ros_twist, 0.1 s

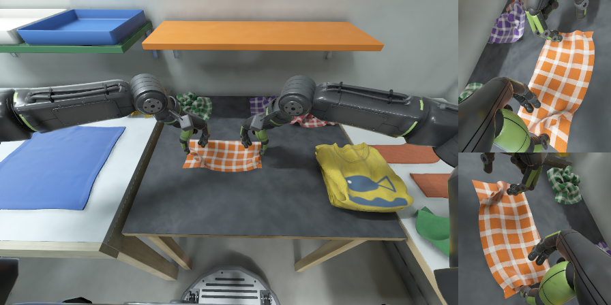R 480 -71 63, -11 -9 -99, 74 66 -14, 41, tips 15 19 124, 24 74 126, 6 75 125, -10 40 66, -21 39 60. L 481 117 62, -11 10 -99, -74 66 15, 41, tips 15 -19 124, 23 -74 125, 6 -74 125, -10 -40 66, -21 -39 60. Base. Camera 101 2 471, 66 1 -75, 2 -100 0

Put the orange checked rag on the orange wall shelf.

right_twist: {linear: {x: 0.000, y: -0.002, z: 0.008}, angular: {x: 0.00, y: -0.06, z: 0.02}}
right_gripper: {position: 0.041}
right_thumb: {thumb_x: 0.000, thumb_y: 0.000, thumb_z: 0.000}
right_index: {index_x: 0.000, index_y: 0.000, index_z: 0.000}
right_middle: {middle_x: 0.000, middle_y: 0.000, middle_z: 0.000}
right_ring: {ring_x: 0.000, ring_y: 0.000, ring_z: 0.000}
right_little: {little_x: 0.000, little_y: 0.000, little_z: 0.000}
left_twist: {linear: {x: -0.004, y: 0.003, z: 0.009}, angular: {x: 0.01, y: -0.02, z: 0.00}}
left_gripper: {position: 0.041}
left_thumb: {thumb_x: 0.000, thumb_y: 0.000, thumb_z: 0.000}
left_index: {index_x: 0.000, index_y: 0.000, index_z: 0.000}
left_middle: {middle_x: 0.000, middle_y: 0.000, middle_z: 0.000}
left_ring: {ring_x: 0.000, ring_y: 0.000, ring_z: 0.000}
left_little: {little_x: 0.000, little_y: 0.000, little_z: 0.000}
cmd_vel: {linear: {x: 0.000, y: 0.000}, angular: {z: 0.00}}
